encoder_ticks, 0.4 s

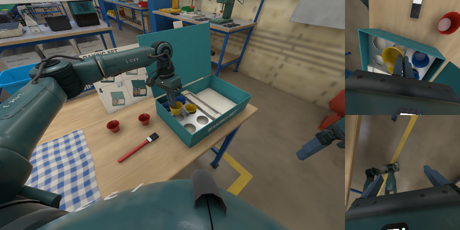R joints 63 81 -46 130 -83 105 -131, 321 -329 204, 1 0 -100, 0 -100 0, 110. L joints 86 27 -85 75 -81 88 8, 527 102 135, -12 -21 -97, 62 75 -24, 4. Torso joints 371. Base. Head 12 46. Camera 108 16 500, 68 14 -72, 20 -98 0
2760,2968,1524,3527,1107,3243,552,110,3027,2356,1078,2896,1130,3047,2136,4,371,0,0,2048,2179,2570

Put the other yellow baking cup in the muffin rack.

2760,2969,1524,3527,1107,3242,552,110,3008,2332,1070,2862,1117,3028,2123,4,371,0,0,2048,2180,2570
